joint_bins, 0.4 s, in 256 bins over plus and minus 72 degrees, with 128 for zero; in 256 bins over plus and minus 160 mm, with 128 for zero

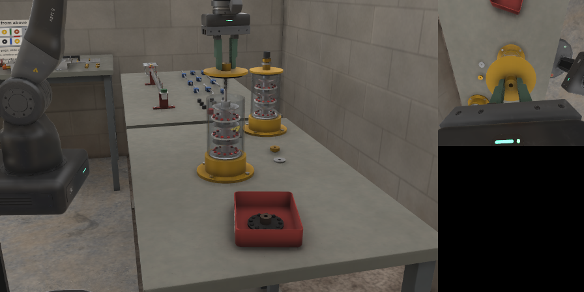R joints -8 28 71 0 82 -100, 569 7 291, 0 0 -100, -95 -32 0, 25. Torso joints 453. Base. Camera 527 -1110 475, 2 94 -34, 100 -2 0

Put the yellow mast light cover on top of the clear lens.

128 129 130 128 126 128 32 128 128 128 128
